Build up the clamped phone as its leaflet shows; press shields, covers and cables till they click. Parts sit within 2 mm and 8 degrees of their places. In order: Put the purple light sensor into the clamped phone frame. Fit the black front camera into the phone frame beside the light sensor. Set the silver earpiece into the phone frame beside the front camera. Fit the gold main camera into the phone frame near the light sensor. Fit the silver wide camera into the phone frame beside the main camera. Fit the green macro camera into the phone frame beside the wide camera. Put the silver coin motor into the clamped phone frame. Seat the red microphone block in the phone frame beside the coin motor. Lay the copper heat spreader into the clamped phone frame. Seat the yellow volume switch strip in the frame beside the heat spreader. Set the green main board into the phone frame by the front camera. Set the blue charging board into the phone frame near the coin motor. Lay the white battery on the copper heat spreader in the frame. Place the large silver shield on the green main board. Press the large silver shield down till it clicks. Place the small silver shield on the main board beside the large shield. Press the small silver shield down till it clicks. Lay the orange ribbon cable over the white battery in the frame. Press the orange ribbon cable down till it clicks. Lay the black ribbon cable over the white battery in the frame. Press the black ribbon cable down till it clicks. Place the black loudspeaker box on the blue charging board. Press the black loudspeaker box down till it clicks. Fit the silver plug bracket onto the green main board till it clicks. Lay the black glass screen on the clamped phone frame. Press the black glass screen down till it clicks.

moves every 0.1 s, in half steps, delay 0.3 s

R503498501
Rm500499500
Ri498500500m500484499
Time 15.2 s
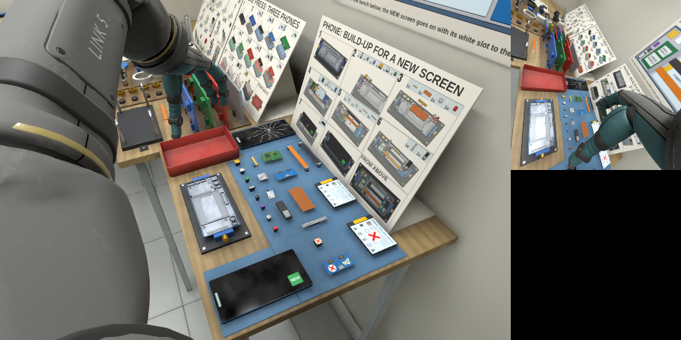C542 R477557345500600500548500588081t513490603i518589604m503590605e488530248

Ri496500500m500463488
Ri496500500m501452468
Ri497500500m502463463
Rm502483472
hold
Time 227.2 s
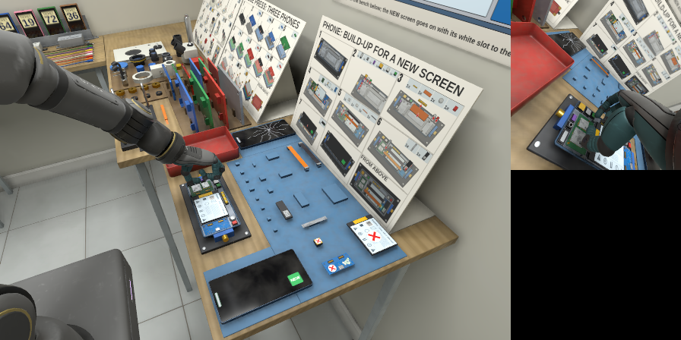C542 R467617372500600499597500523009t515524591i514555592m506536561e428518306

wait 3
R499504503500496500500
R499508506502492499500
R497516509502488499500
R499520510500486500500
R500520507
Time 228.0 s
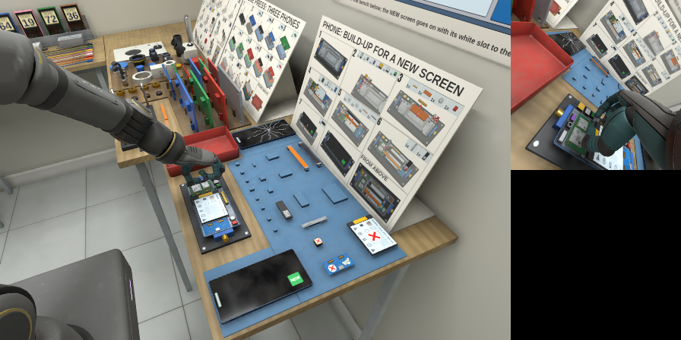C542 R467618372500600499597500525009t515524591i514555592m506536562e428519306

R502514503500494500500
R500506500
hold
hold
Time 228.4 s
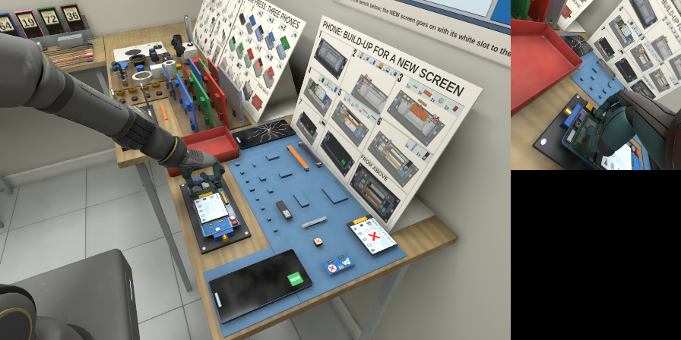C542 R467621374500600499595500531009t515524591i514555592m506536562e428520308

hold
hold
Rt500505500i501495500
hold
hold
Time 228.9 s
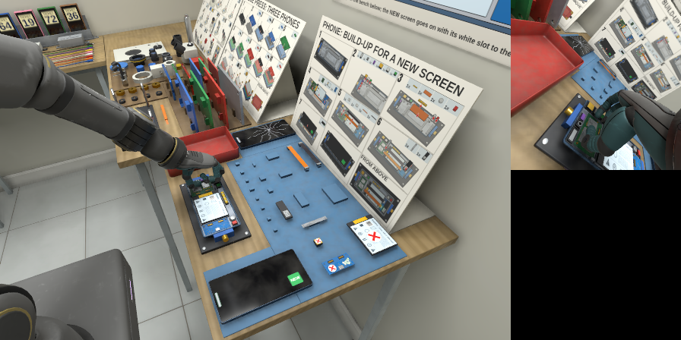C542 R467621374500600500595500532009t515524591i515555591m506536562e428520308

Ri500495501
Rt500498499i500499499
Rt500500498i500497498m500500498
Rm500500497
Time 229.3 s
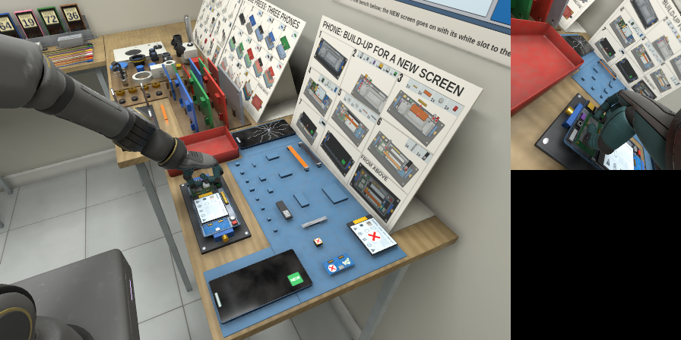C542 R467621374500600500595500532004t515527591i515550593m506536562e428520309

Rt500504499i500497499
Rm500500497
Rm500500497
hold
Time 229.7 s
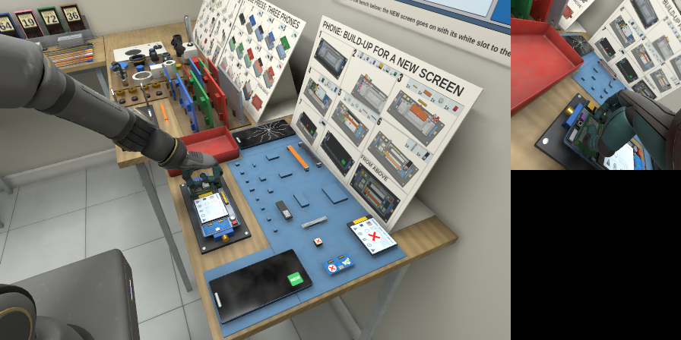C542 R467621374500600500595500532004t515526590i515550591m506536560e428520309

Rm500500498
hold
hold
Rt500501499i500498499
Rt500500499i500499500m500500501
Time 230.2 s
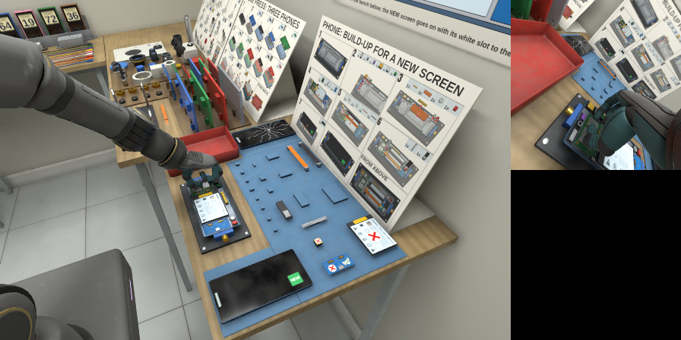C542 R467621374500600500595500532004t515527591i515550592m506537556e428520309

Rt500499500i500501500
Rt500498500i500502500
Rt500497501i500503500
Rt500498500i499504500m500500502
Rm500500503
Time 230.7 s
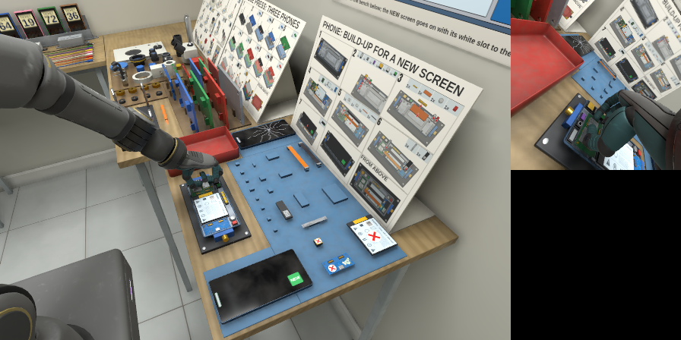C542 R467621374500600500595500532005t514526590i515551592m506536557e428520309

hold
R502498499
R502496499i500501500
R504488495
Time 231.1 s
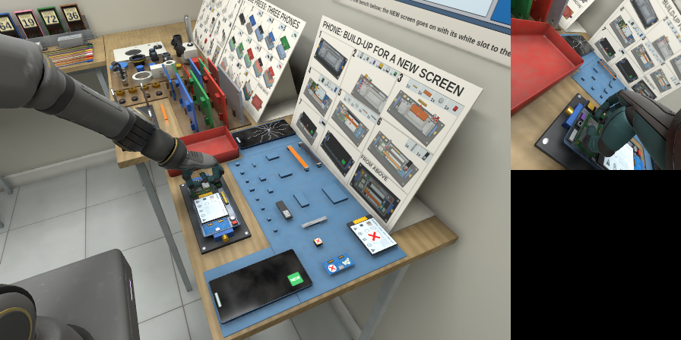C542 R466621374500600500595500532008t514524590i515554592m506536560e428520309

R506480491i500501500
R507476488m500500501
R505480490
R503488491m500500502
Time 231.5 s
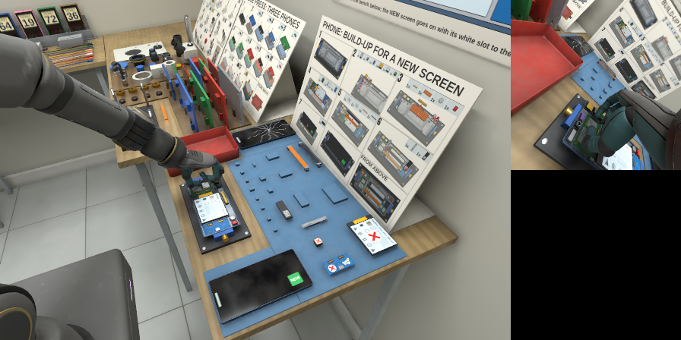C542 R467620373500600500595500532009t514524590i515555592m506536560e428519307

hold
hold
R502498499
hold
